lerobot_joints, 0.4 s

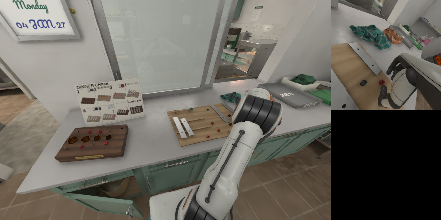R joints 50 34 80 -32 36 25, 530 -598 952, 1 -1 -100, 36 -93 2, 28, tips 23 32 154, 23 101 156, 9 62 106, -14 57 94, -31 56 85. Torso joints 486. Base. Camera 25 135 1563, 75 -16 -64, -21 -98 0
{"j1.pos": 50.0, "j2.pos": 34.3, "j3.pos": 80.1, "j4.pos": -31.8, "j5.pos": 35.9, "j6.pos": 25.4, "grip.pos": 20, "thumb_x.pos": 23.0, "thumb_y.pos": 32.3, "thumb_z.pos": 154.2, "index_x.pos": 23.2, "index_y.pos": 101.4, "index_z.pos": 156.2, "middle_x.pos": 9.0, "middle_y.pos": 61.7, "middle_z.pos": 105.7, "ring_x.pos": -14.2, "ring_y.pos": 57.0, "ring_z.pos": 94.2, "little_x.pos": -30.6, "little_y.pos": 55.8, "little_z.pos": 84.7, "t1.pos": 485.7, "forward.pos": 0.0, "left.pos": 0.0, "turn_left.pos": 0.0}

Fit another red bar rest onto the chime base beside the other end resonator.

{"j1.pos": 50.0, "j2.pos": 34.5, "j3.pos": 80.5, "j4.pos": -32.6, "j5.pos": 34.9, "j6.pos": 26.7, "grip.pos": 21, "thumb_x.pos": 23.0, "thumb_y.pos": 32.4, "thumb_z.pos": 154.2, "index_x.pos": 22.7, "index_y.pos": 101.4, "index_z.pos": 156.1, "middle_x.pos": 9.0, "middle_y.pos": 61.7, "middle_z.pos": 105.8, "ring_x.pos": -14.2, "ring_y.pos": 57.0, "ring_z.pos": 94.2, "little_x.pos": -30.3, "little_y.pos": 55.8, "little_z.pos": 84.8, "t1.pos": 485.7, "forward.pos": 0.0, "left.pos": 0.0, "turn_left.pos": 0.0}
